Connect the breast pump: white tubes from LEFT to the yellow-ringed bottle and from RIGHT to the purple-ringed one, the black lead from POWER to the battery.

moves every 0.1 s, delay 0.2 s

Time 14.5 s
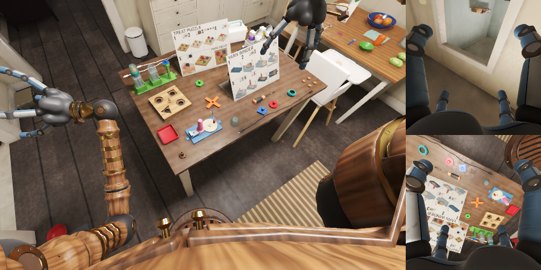C560 R584607411500600500402500479195t500390679i609500679m500609679r391500679e642548325 L343615343401486502488579440195t500610679i610500679m500390679r390500679e427671249 E488560

L516530519496520498500
L517527517498520498500
L517524515499520498500
L518520512500519498500e522499478
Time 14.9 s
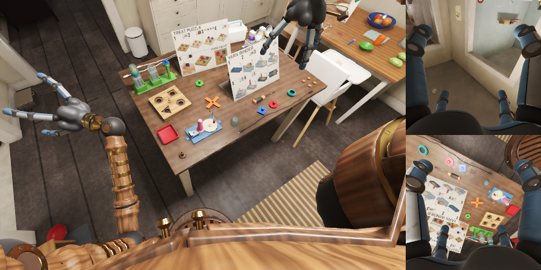C560 R584607411500600500402500479195t500390679i609500679m500609679r391500679e641548325 L350630354406492532473575440195t500610679i610500679m500390679r390500679e438673236 E488560

L517516509501517499500e522498480
L514512506502516501500e518498482
L509508503503516503500
L501503498503514504500
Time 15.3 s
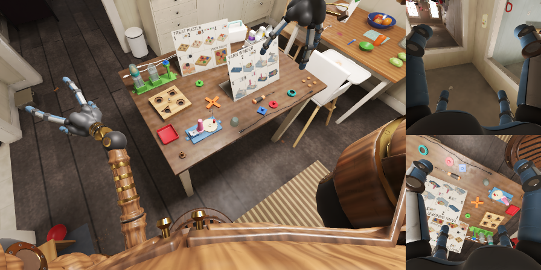C560 R584607411500600500402500479195t500390679i609500679m500609679r391500679e641548325 L359640361418495557460576449195t500610679i610500679m500390679r390500679e447673226 E488560

L491498494503511506500
L481493490502509509500
L474491487502508511500e490501495
L470488484502507512500e486501496
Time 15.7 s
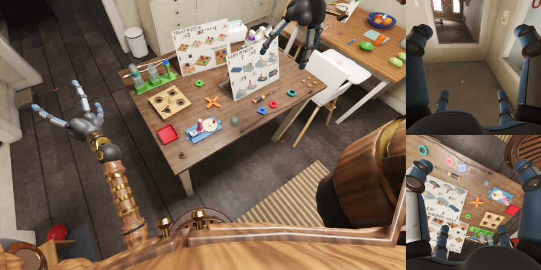C560 R584607411500600500402500479195t500390679i609500679m500609679r391500679e641548325 L361641363432487572446575462195t500610679i610500679m500390679r390500679e452672220 E488560

L470486482502506513500
L473485482503506513500e488501502
L480487486503507511500e490502505
L488492492503510509500e489502507
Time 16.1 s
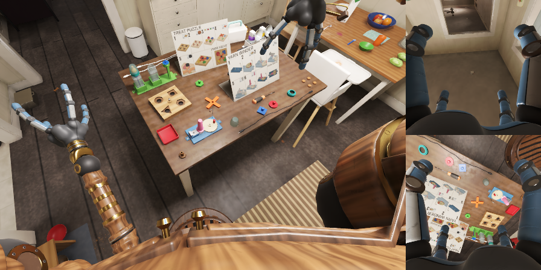C560 R584607411500600500402500479195t500390679i609500679m500609679r391500679e641548325 L349636357443474578430565470195t500610679i610500679m500390679r390500679e448672217 E488560

L498499500503513506500
L508506507503516503500
L516515514501519500500e491501514
L523523519498522497500e491501516
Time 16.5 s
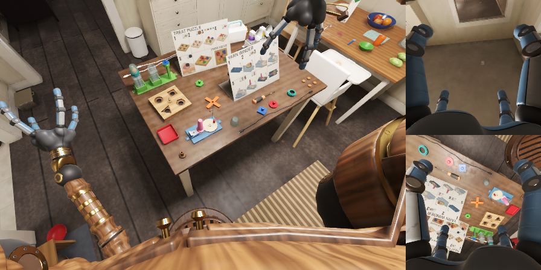C560 R584607412500600500402500479195t500390679i609500679m500609679r391500679e642548325 L345632354460464584418555485195t500610679i610500679m500390679r390500679e444673219 E488560

L528529521495523495500e490501516
L533534522493524493500e489501516
L536539521490525492500e488501517
L539542518488526492500e487501518
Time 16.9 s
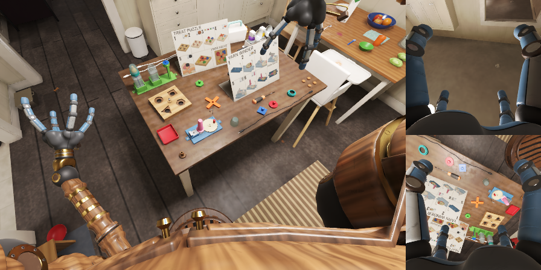C560 R584607412500600500402500479195t500390679i609500679m500609679r391500679e642548325 L357642363487466593419558510195t500610679i610500679m500390679r390500679e440673224 E488560

L540543514486525494500e487500518
L542541511484525498500
L543537508483525505500
L544531506485525516500
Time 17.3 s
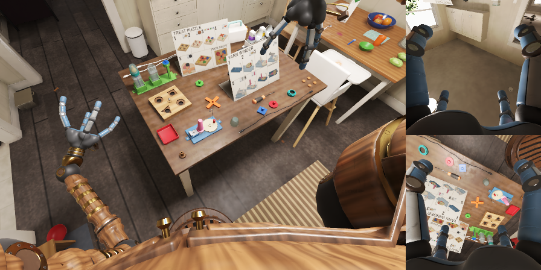C560 R584607411500600500402500479195t500390679i609500679m500609679r391500679e642548325 L372658370516478596433569526195t500610679i610500679m500390679r390500679e436673231 E488560

L541522505491524528500
L534512504498522537500e478497519
L524503502504520540500e478496516
L520499500509522546500e476496515
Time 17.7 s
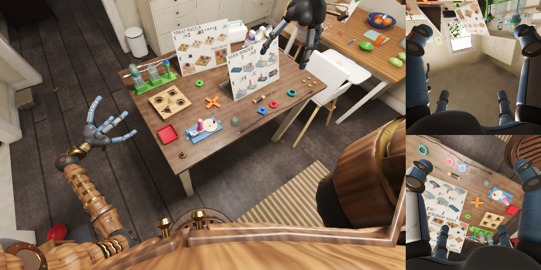C560 R584607411500600500402500479195t500390679i609500679m500609679r391500679e642548325 L395675374553508584431562538195t500610679i610500679m500390679r390500679e429673238 E488560

L515498499511522543500e478495513
L509498498510519536500e481496511
L505497497509519533500e482496510
L502498496509519532500e482496509
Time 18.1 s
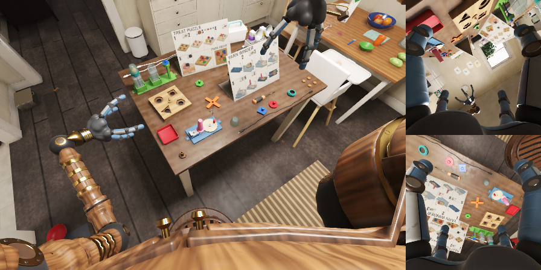C560 R584607411500600500402500479195t500390679i609500679m500609679r391500679e642548325 L404677374563536569424511564195t500610679i610500679m500390679r390500679e421671243 E488560

L500499494509520531500e482495507
L498500492508520530500e482495505
L496500491507520530500e482495505
L493500489506521529500e482495505
